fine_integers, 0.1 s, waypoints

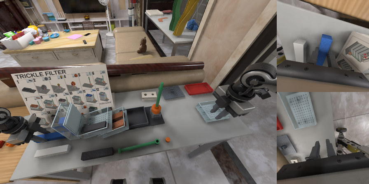R 341 -347 920, 0 0 -100, -98 -17 0, 22. L 311 455 788, 1 -19 -98, 99 17 -2, 28. Base. Camera 119 -2 1312, 67 -2 -74, -3 -100 0
34124,-34663,91986,-24058,20193,-33,2164,31058,45511,78836,19346,22901,-2099,2806,0,0,0

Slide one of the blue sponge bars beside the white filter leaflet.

34200,-34679,91949,-24060,20193,-32,2164,31066,45522,78787,19357,22926,-2054,4206,-72,-1,2
